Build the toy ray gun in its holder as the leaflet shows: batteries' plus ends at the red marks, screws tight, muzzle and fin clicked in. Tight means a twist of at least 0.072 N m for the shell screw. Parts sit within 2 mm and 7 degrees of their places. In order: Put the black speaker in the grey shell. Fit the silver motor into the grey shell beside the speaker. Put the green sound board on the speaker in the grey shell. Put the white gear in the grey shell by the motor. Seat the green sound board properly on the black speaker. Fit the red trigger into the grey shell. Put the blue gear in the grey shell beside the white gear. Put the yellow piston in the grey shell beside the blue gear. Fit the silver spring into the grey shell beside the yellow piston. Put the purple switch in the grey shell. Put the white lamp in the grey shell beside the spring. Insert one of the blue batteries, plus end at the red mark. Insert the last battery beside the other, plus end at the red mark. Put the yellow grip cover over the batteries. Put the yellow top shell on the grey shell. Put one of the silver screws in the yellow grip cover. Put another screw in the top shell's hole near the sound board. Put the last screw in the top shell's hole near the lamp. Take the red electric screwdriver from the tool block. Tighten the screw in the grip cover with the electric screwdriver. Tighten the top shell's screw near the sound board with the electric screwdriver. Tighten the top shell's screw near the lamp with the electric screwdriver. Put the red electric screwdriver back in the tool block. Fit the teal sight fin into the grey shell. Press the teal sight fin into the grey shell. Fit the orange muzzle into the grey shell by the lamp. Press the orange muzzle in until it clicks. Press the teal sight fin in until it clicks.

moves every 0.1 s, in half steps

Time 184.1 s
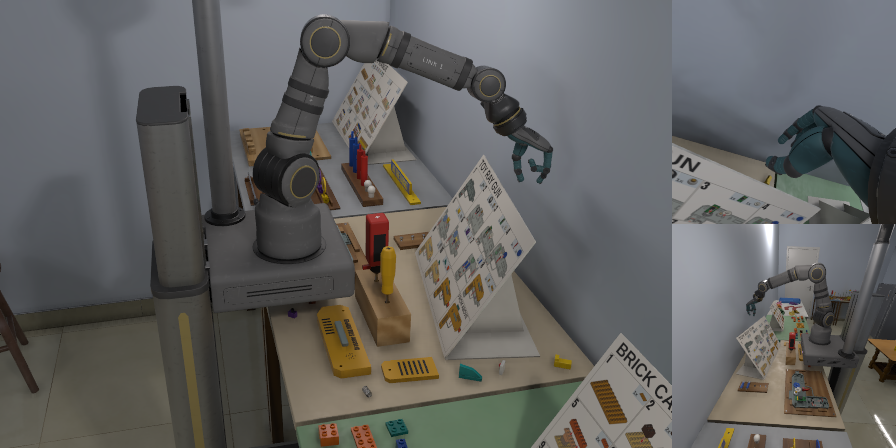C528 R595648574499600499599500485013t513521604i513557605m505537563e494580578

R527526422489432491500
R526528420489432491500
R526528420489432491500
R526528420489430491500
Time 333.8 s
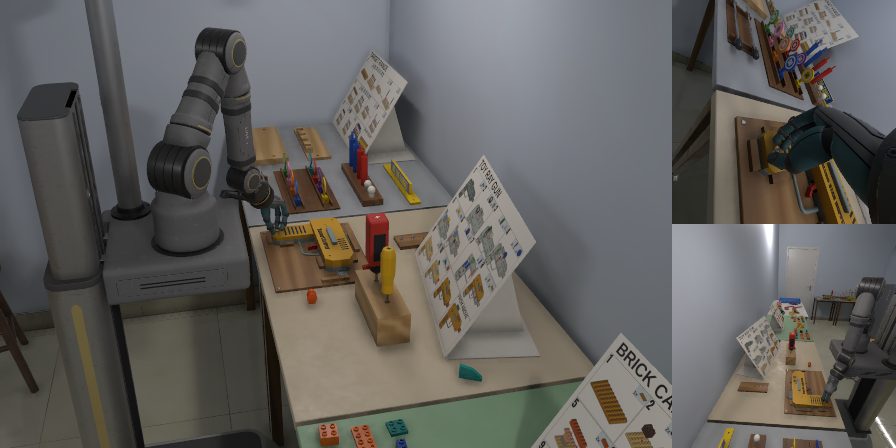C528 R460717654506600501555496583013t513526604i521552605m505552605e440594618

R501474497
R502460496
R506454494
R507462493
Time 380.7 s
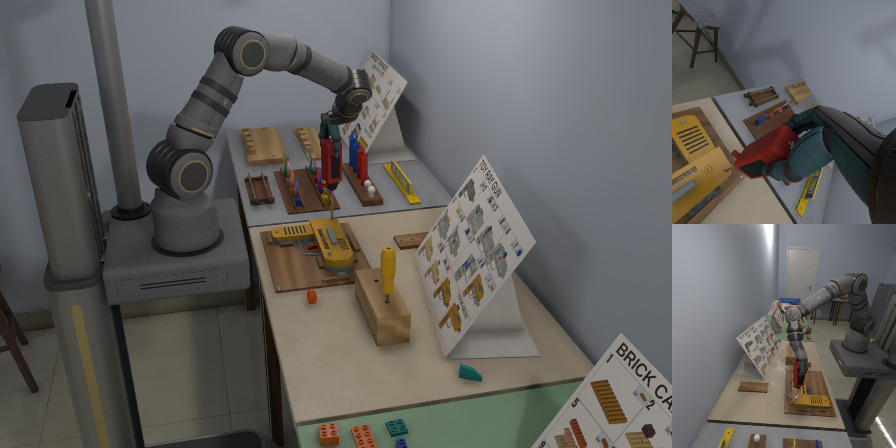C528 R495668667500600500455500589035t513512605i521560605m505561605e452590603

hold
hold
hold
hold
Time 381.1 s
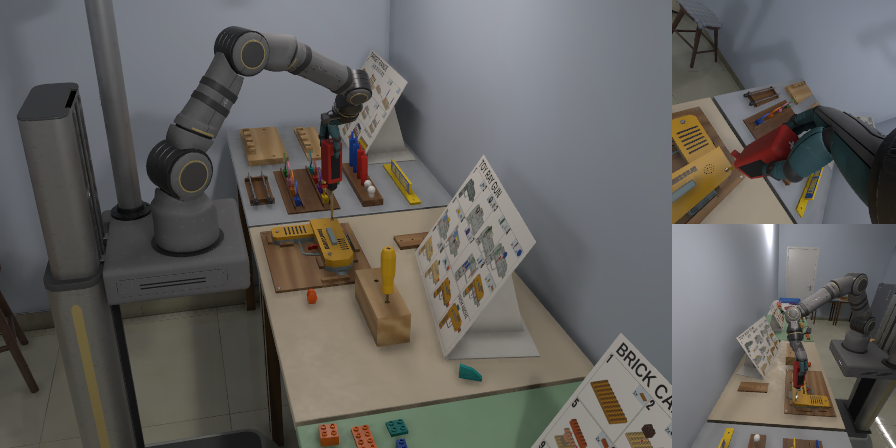C528 R495669667500600500455500589035t513512605i521560605m505561605e452590603

hold
hold
hold
R501508497
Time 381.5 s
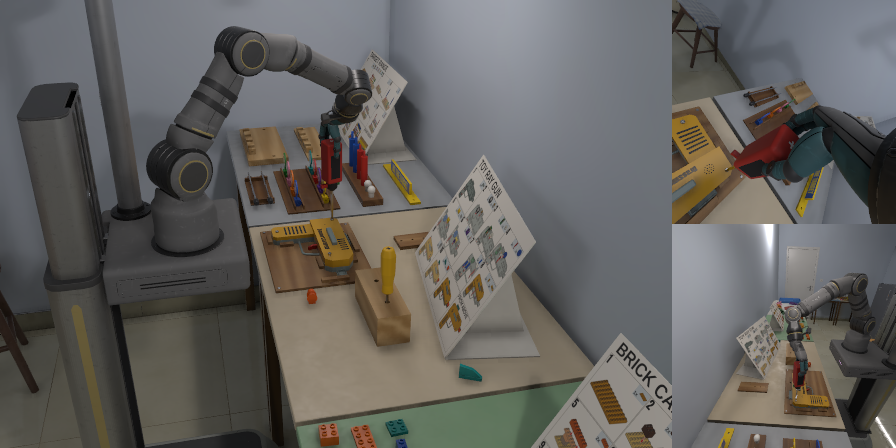C528 R495669667500600500455500589035t513512605i521560605m505561605e452590603

hold
hold
Rt507538486
hold
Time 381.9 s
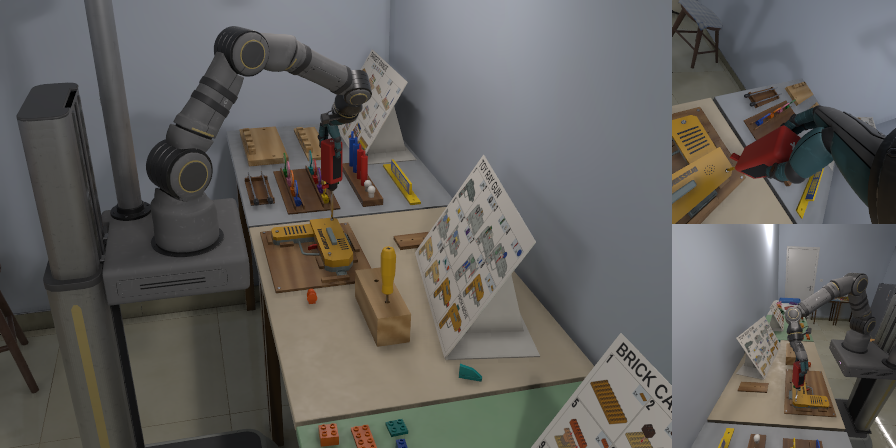C528 R495669667500600500455500589035t506513604i521559605m507563605e452590603

Rt514538487m497480493
Rt518538486m497479492
hold
Rt521538486i496483494
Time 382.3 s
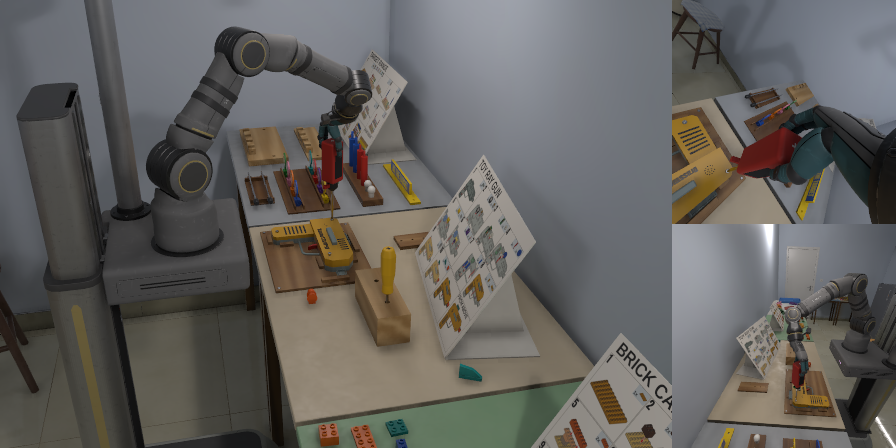C528 R495669667500600501454499589034t502514603i522558605m506563605e452591603

hold
Rt523539485
hold
hold
R503502498497490499500t524540485i497482494
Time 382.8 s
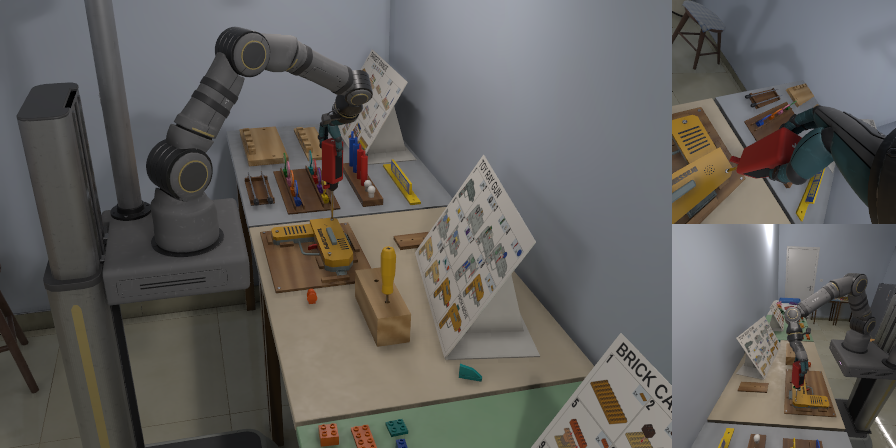C528 R495669667500600501453499588034t503513603i521558605m506563605e452591603

R503496498499476498500
R503494498500464500500
R503494498500460500500
R502492496500456500500
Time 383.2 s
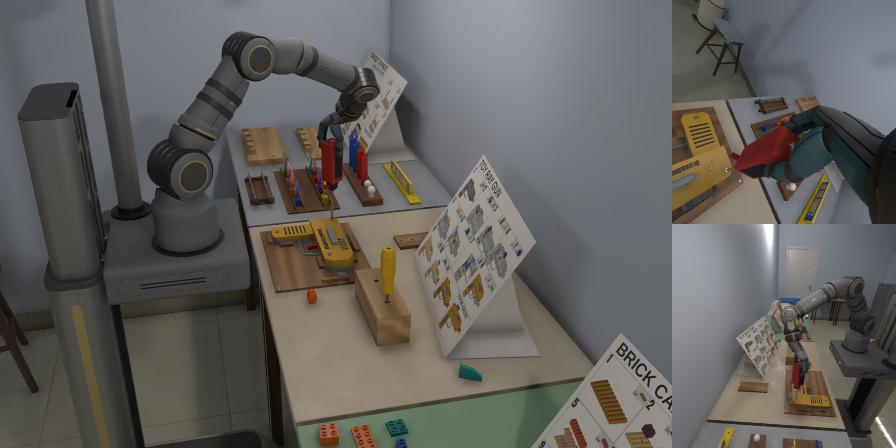C528 R495668667500600500437500578036t511512604i521559605m505562605e455594605

R501494497500456500500t517540484m499482493
R499494496500456500500
R499496496500456500500
R499496496500456500500t508540485i497479493m499485494
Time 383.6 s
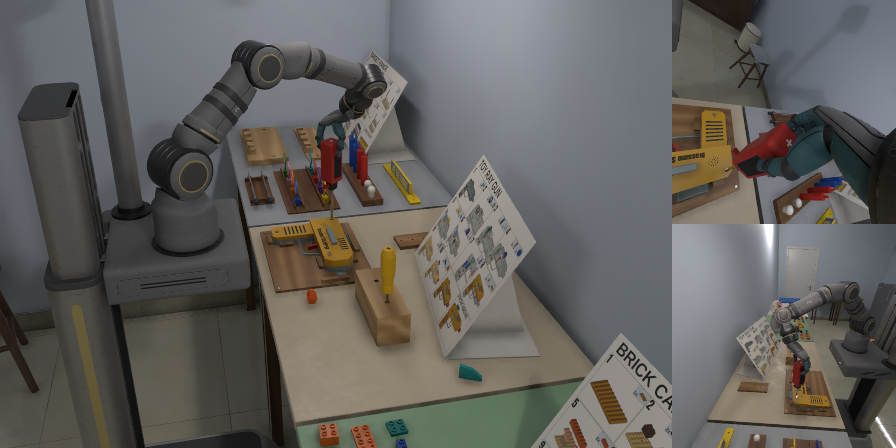C528 R496668667500600500420500560035t520512605i520561605m505559605e459599608

R501496497500458500500
R501496497499472498500t502538486m500487495
R501496497499486498500t499537486m501488495
Rt496537487i499477493
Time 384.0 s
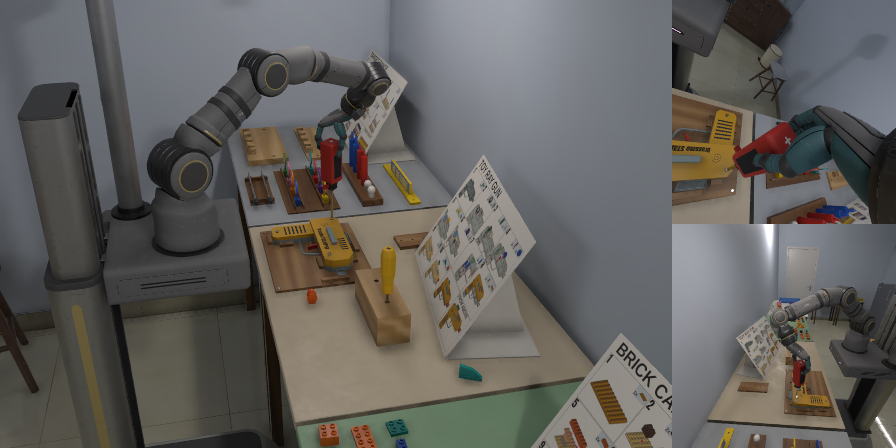C528 R495668667500600500409500541033t527514604i518561605m504557604e461603611

Rt494537487
hold
Rt493537487
R501496497498496501500
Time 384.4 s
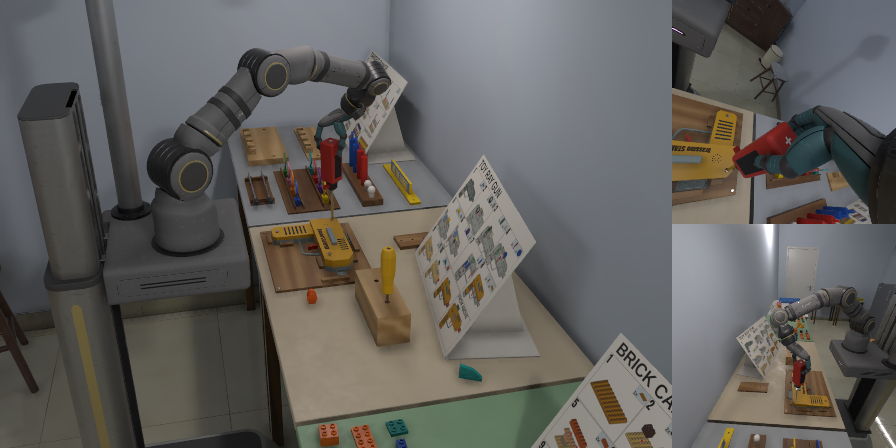C528 R495668667500600500409500541034t524513604i519562606m504558604e461603611

R501496497498488501500t493537487
R501496497500482500500
R499498498500478500500t494537487i498478493
R499498498500482500500
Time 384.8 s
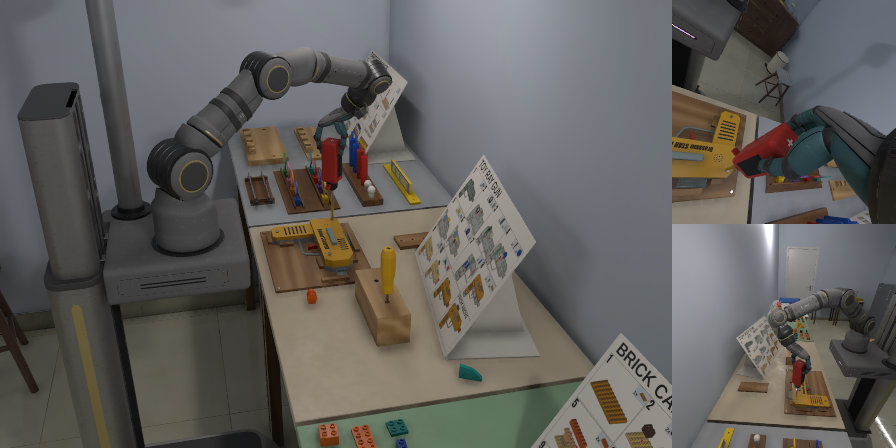C528 R496668667500600500406500533035t518513605i520562606m505560605e462605612

hold
Rt499537486m500483494
hold
hold
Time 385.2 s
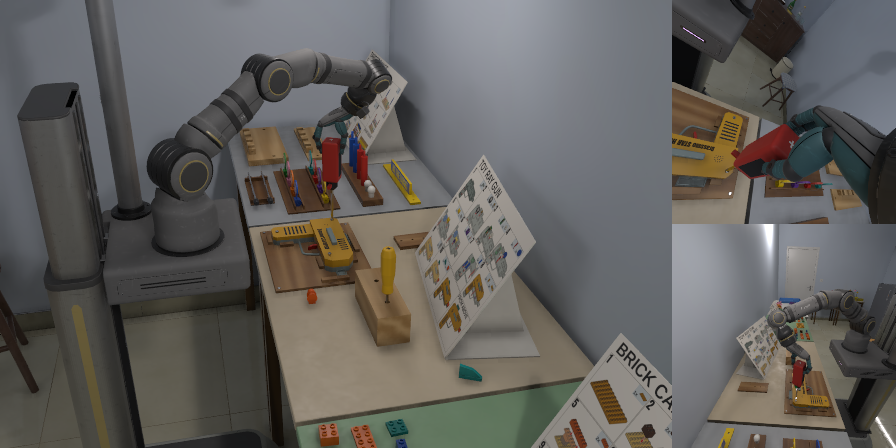C528 R495668667500600500404500528035t513513605i520561606m505562605e463607613

R501480497
R502466499500502500500
R501458504502514499500
R497464509500530500500
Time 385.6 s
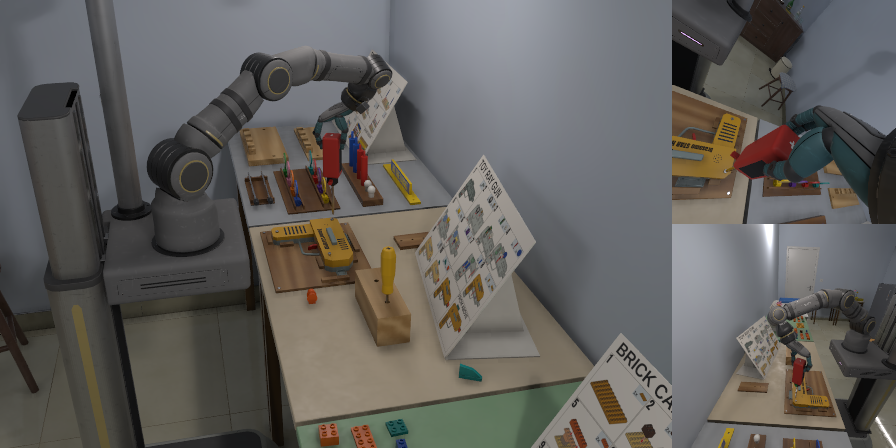C528 R495664667500600500405500530035t511513604i520561606m505562605e462606613

R494476516500546500500
R493484519500558500500e478456474
R493492522502564499500
R493494522502568499500
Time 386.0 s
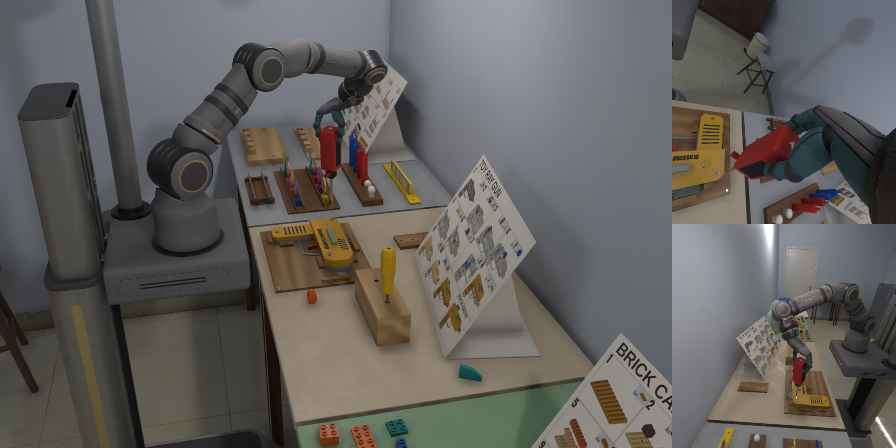C528 R495661670500600499418500557035t511513604i520561606m505562605e459599609

R494494523502568499500
R494496523500568500500
R494496523500568500500
R491496523501566502500
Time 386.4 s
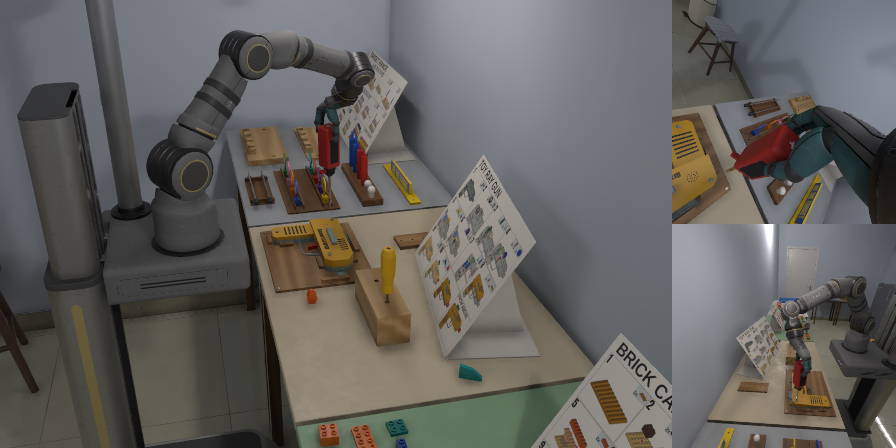C528 R493661675500600499446501584035t511513604i520561605m505562605e453592606

R493496522502566499500t505537486m499482492
R493496519502560499500
R496496512502542499500
R499496506
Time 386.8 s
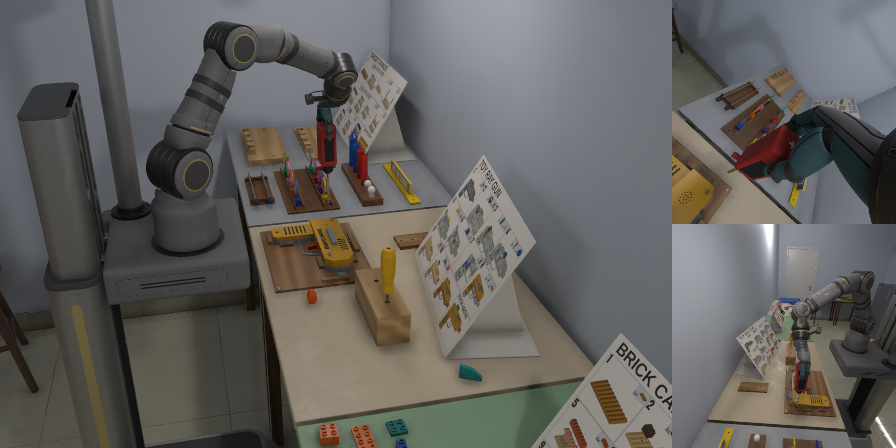C528 R492661678500600500475500597035t511513604i520561605m504562605e446588604

hold
hold
hold
B499499500
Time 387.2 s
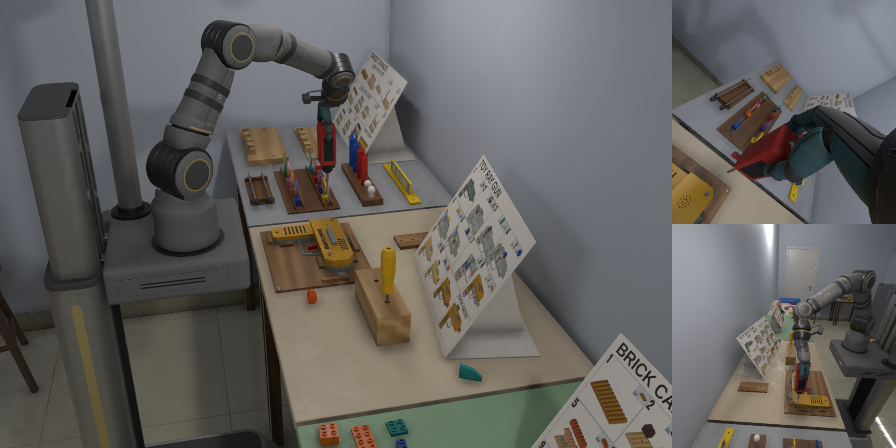C528 R492661679500600500481500598035t511513604i520561605m504561605e446587604

B495492499
Rt506538486m500483493 B486479497
B479468496
B476464496
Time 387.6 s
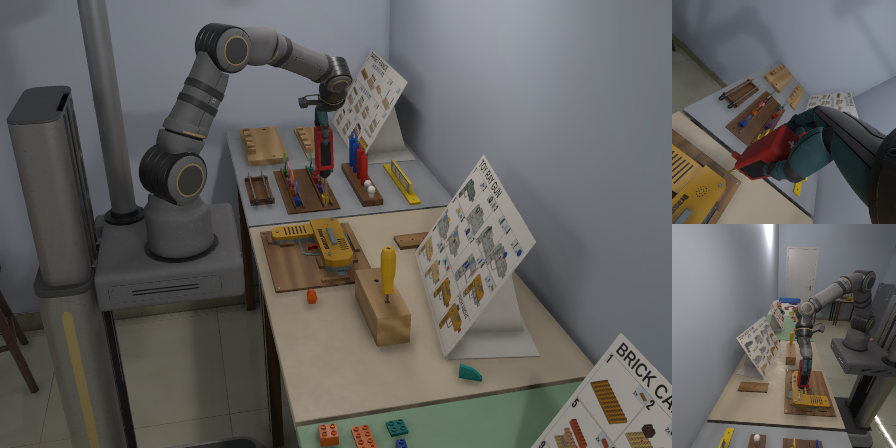C528 R491662672500600500482500598035t512513604i520561605m504561605e442587595

B479469497
B487480498
B496490499
B500487500
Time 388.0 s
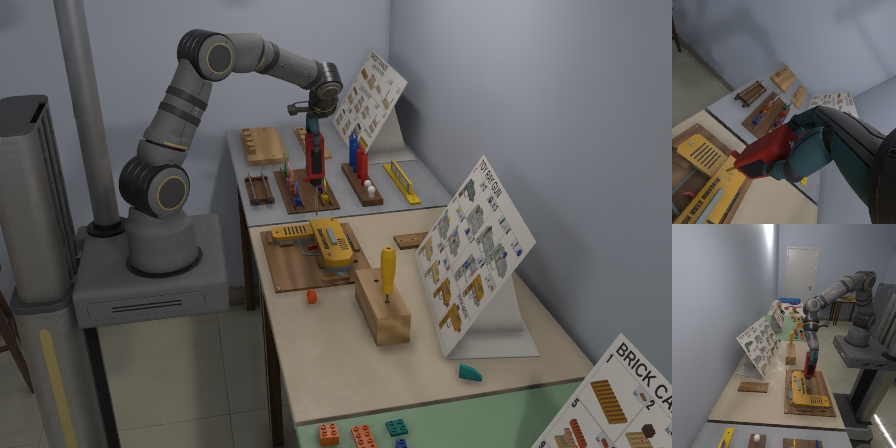C528 R486661658500600500483500598035t513513604i520561605m504561605e438587584

B501473500
B501458500
B502449501
B502444501
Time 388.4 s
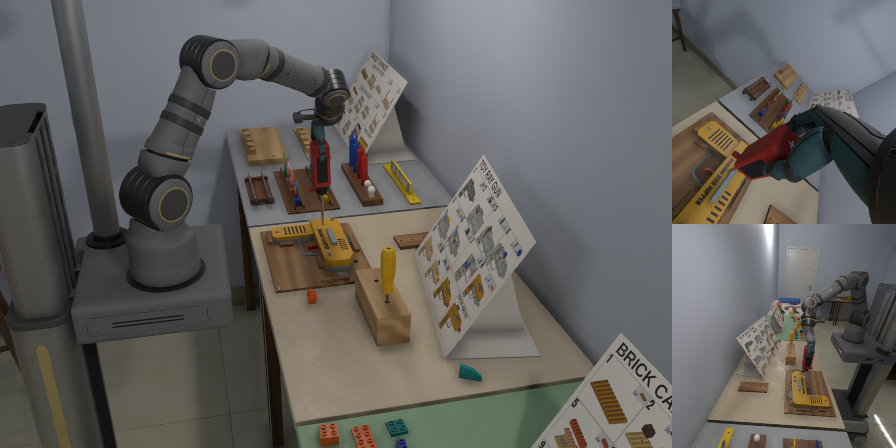C528 R489661642500600500482500598035t513513604i520561605m504561605e442587568

Rt503538486 B502445501
B501450500
B501460500
B501474500
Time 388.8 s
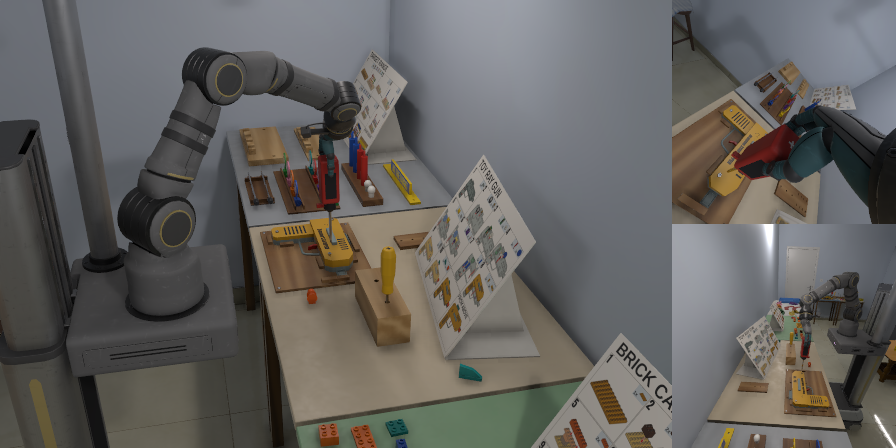C528 R494661621500600501482500598035t512513604i520561605m504561605e446587547

B501489500
R499498506
hold
hold
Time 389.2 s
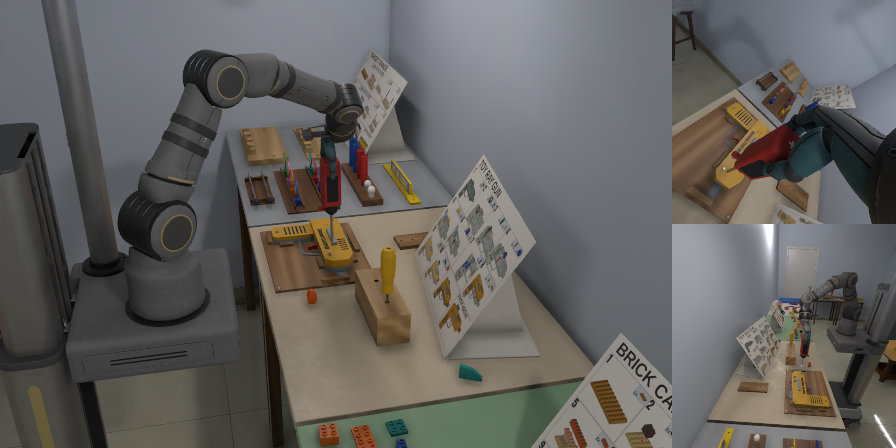C528 R495661619500600500482500598035t512513604i520561605m504561605e447587545

hold
hold
hold
R495512503
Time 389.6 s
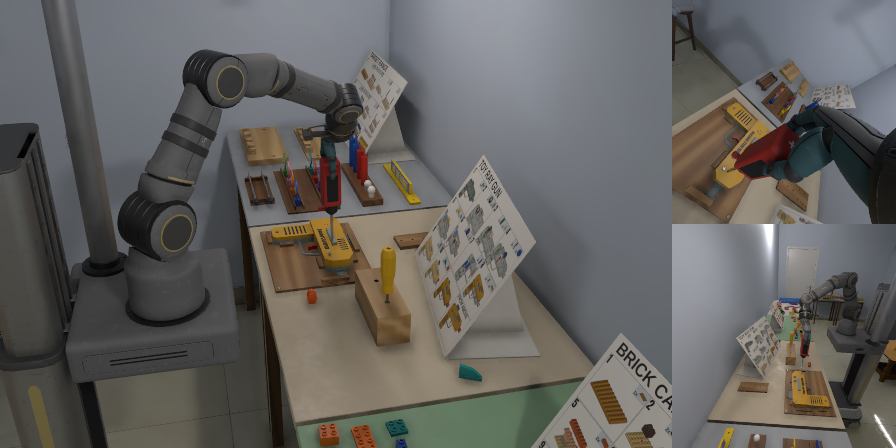C528 R495661619500600500482500598035t512513604i520561605m504561605e447587545

R488526508
R488530508
R493524504
R498516501
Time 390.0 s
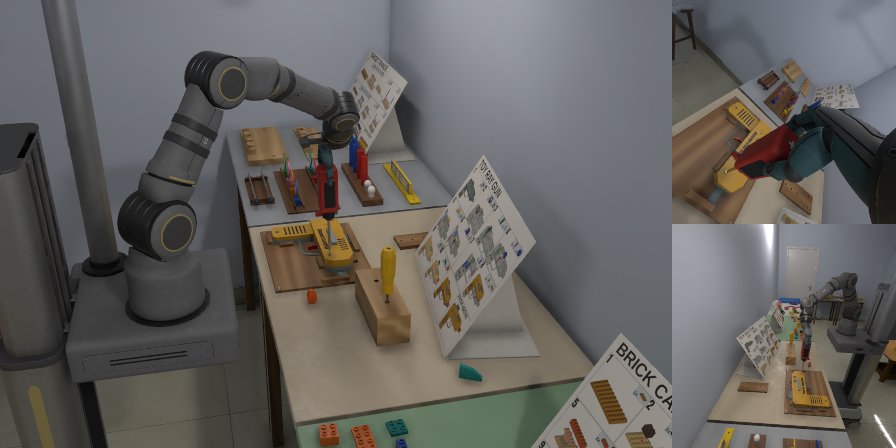C528 R493666621500600500482500598035t512513604i520561605m504561605e448588546

R499512498
R501510497
R501510497
R501510497
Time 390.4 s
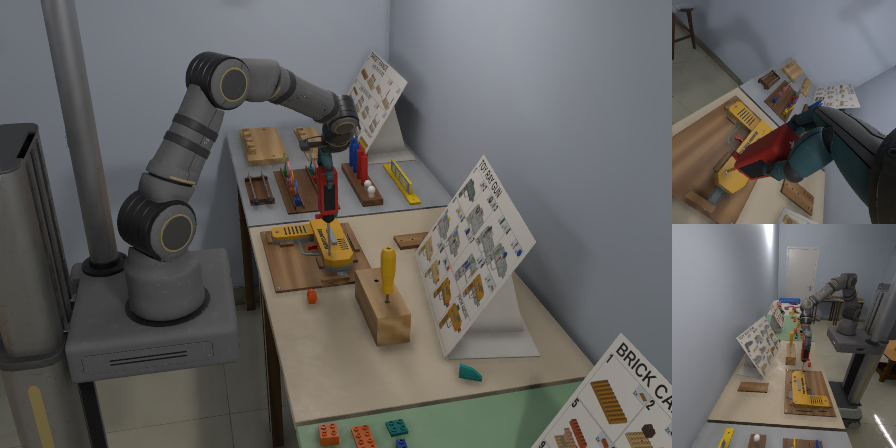C528 R493667621500600501482499598035t512513604i520561605m504561605e448589547

hold
hold
hold
hold
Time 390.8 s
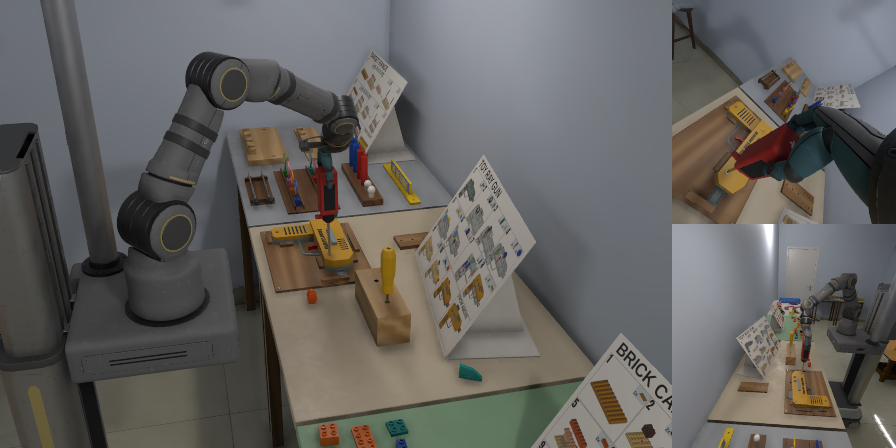C528 R493668621500600501482499598035t512513604i520560605m504561605e448589547

hold
hold
hold
hold
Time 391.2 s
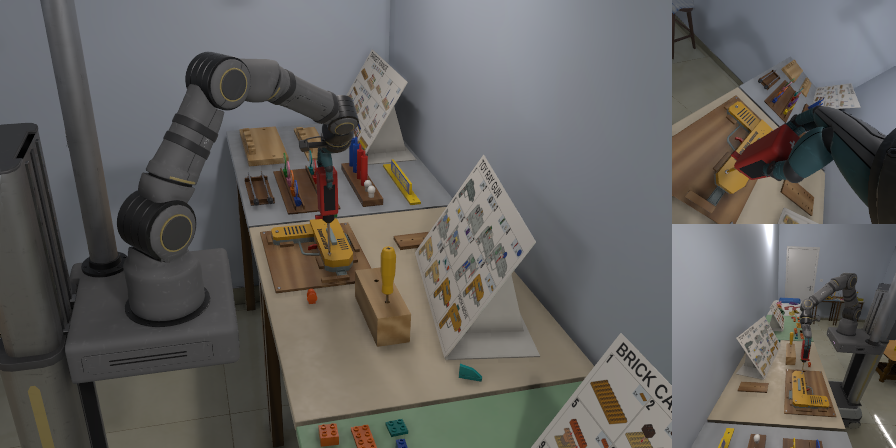C528 R493668621500600501482500598035t512513604i520560605m504561605e448589547

hold
hold
hold
hold
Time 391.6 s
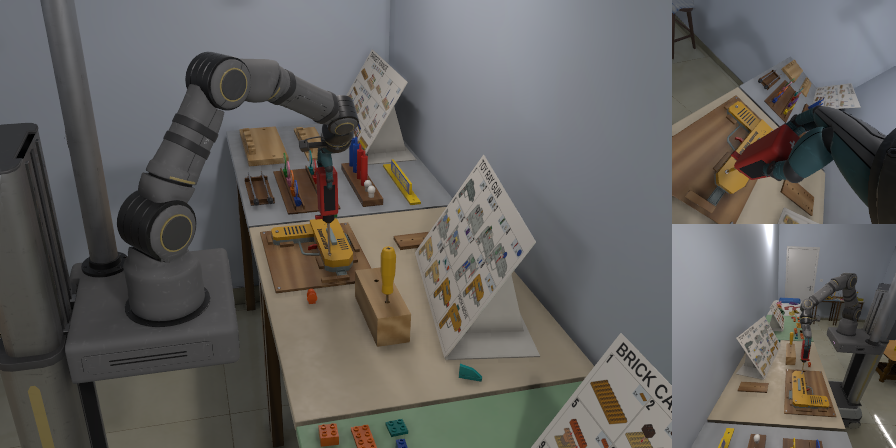C528 R493668621500600501482500598035t512513604i520560605m504561605e448589547

R501508497
hold
hold
hold
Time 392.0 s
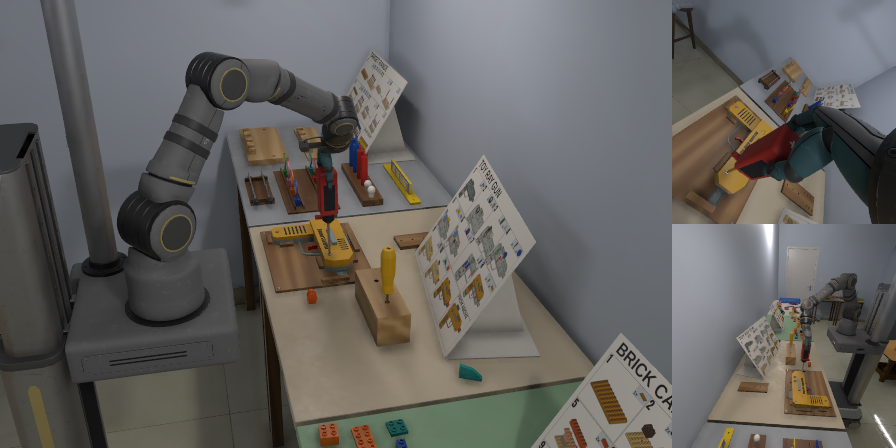C528 R493668621500600501482500598035t512513604i520560605m504561605e448589547

R503508498
hold
hold
R501508497
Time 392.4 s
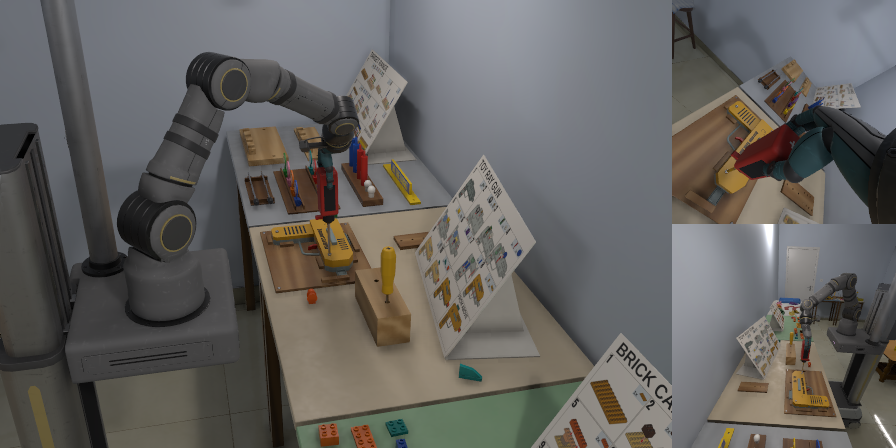C528 R493668621500600501482500598035t512513604i520560605m504561605e448589547

R501508497
hold
hold
hold
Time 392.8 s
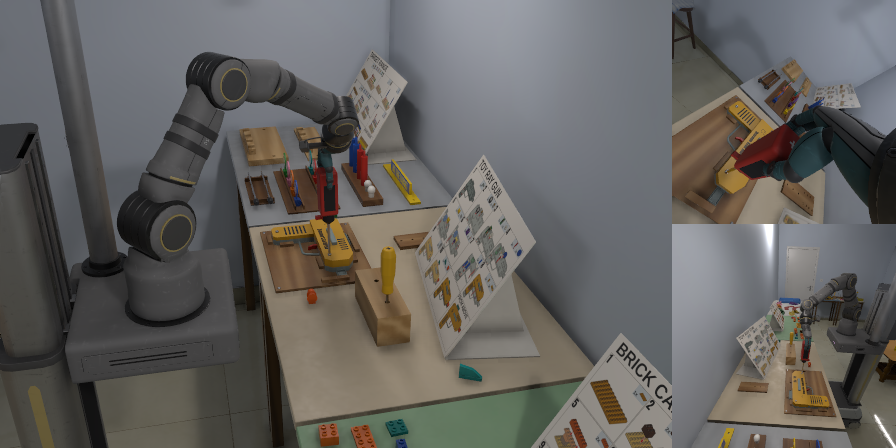C528 R493668621500600501482500598035t512513604i520560605m504561605e448589547

hold
R501508497
hold
hold
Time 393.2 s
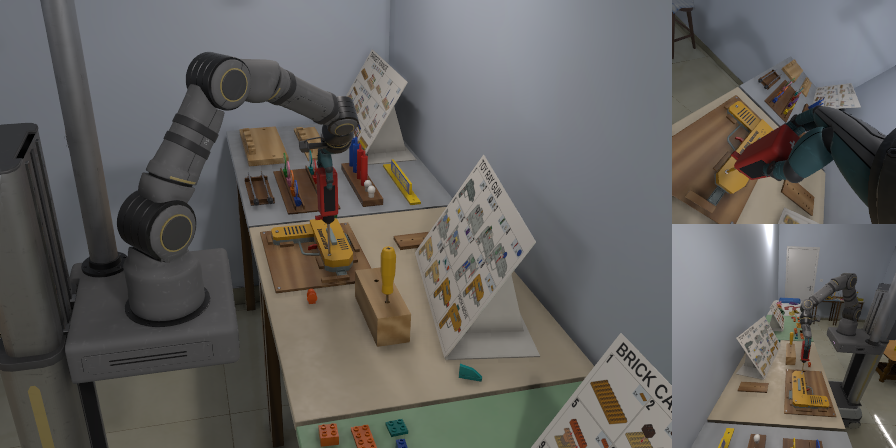C528 R493668621500600501482500598035t512513604i520560605m504561605e448589547

hold
hold
hold
R501508497
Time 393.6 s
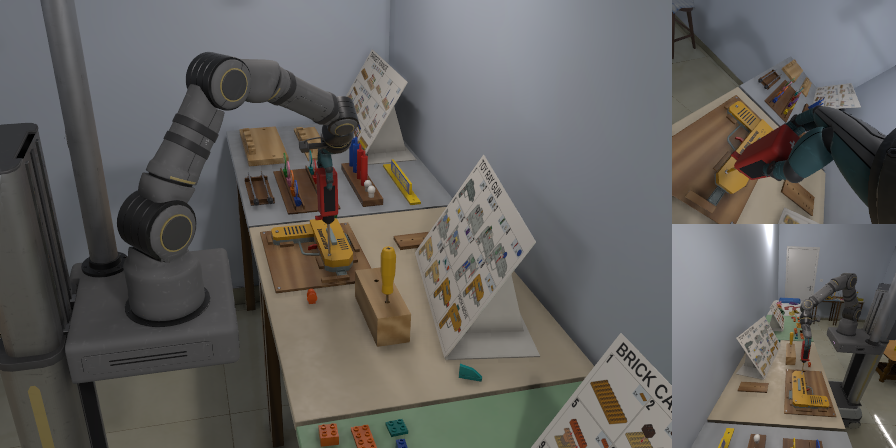C528 R493668621500600501482500598035t512513604i520560605m504561605e448589547

hold
hold
hold
hold
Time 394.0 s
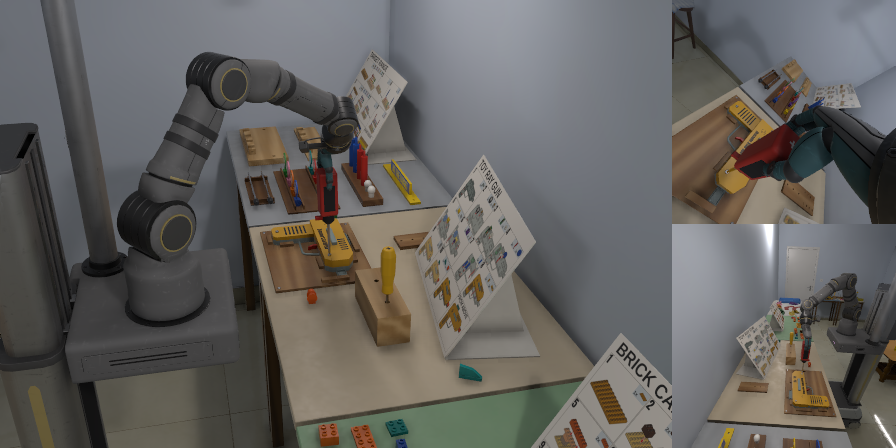C528 R493668621500600501482500598035t512513604i520560605m504561605e448589547

R503508498
hold
hold
R501508497
